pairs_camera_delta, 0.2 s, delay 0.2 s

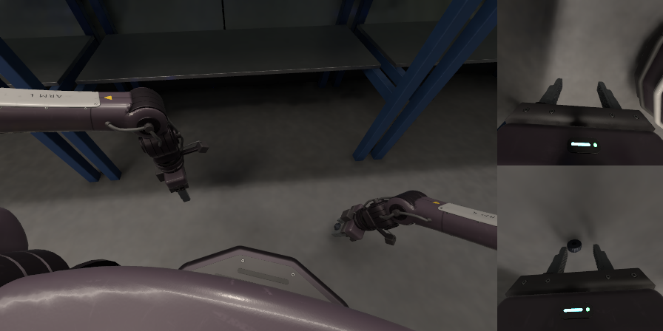R 326 225 756, -23 43 87, -58 66 -48, 50. L -196 66 627, 0 59 81, 34 76 -55, 68. Base. Camera 780, 0 -58 -81

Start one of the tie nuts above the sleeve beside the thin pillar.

R: position x=+5 y=+6 z=+4 rotation rx=+15.2 ry=-17.4 rz=+12.6 | base forward=+0 left=+0 turn_left=+0.0
